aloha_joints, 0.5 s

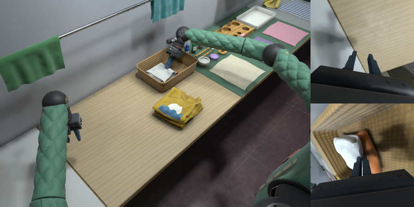R joints 75 44 -77 65 114 -76 15, 965 -338 57, 0 58 -81, 0 -81 -58, 5. L joints 75 53 -67 92 86 -100 2, 832 378 152, -5 -7 -100, -57 -81 9, 34. Torso joints 612. Base. Camera 144 620 1027, 48 -51 -71, -71 -70 2
[1.301, 0.928, -1.170, 1.610, 1.499, -1.747, 0.035, 0.31, 1.315, 0.768, -1.351, 1.126, 1.986, -1.333, 0.255, 0.04, 0.612, 0.000, 0.000, 0.000]

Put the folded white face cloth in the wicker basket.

[1.301, 0.928, -1.170, 1.610, 1.499, -1.748, 0.035, 0.31, 1.330, 0.773, -1.374, 1.137, 1.937, -1.337, 0.272, 0.18, 0.612, 0.000, 0.000, 0.000]
